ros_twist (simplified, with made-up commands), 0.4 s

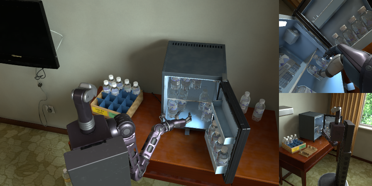R 223 -577 224, 69 -72 -4, -72 -69 0, 42, tips 13 12 104, 20 66 105, 5 67 105, -8 34 55, -18 33 50. Base. Camera -796 45 1425, 71 -24 -66, -35 -94 -3

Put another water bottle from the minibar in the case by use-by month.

twist: {linear: {x: -0.113, y: -0.137, z: -0.022}, angular: {x: -0.01, y: 0.00, z: -0.61}}
gripper: {position: 0.042}
thumb: {thumb_x: 0.000, thumb_y: 0.000, thumb_z: 0.000}
index: {index_x: 0.000, index_y: 0.000, index_z: 0.000}
middle: {middle_x: 0.000, middle_y: 0.000, middle_z: 0.000}
ring: {ring_x: 0.000, ring_y: 0.000, ring_z: 0.000}
little: {little_x: 0.000, little_y: 0.000, little_z: 0.000}
cmd_vel: {linear: {x: 0.000, y: 0.000}, angular: {z: 0.000}}
